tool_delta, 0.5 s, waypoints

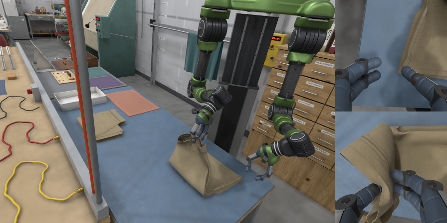R 183 544 759, -20 97 -16, 76 25 60, 3, tips 0 -12 145, 12 8 146, -12 8 146. L 447 630 645, -27 96 -4, -68 -16 71, 30, tips 0 24 145, 12 -23 146, -12 -23 146. Base. Camera 737, 4 47 88, 100 -8 0

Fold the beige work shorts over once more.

R499571496505500500497t500525487i500482491m500481491 L500500500500500500499t500500500i500499500m500499500 B500500500
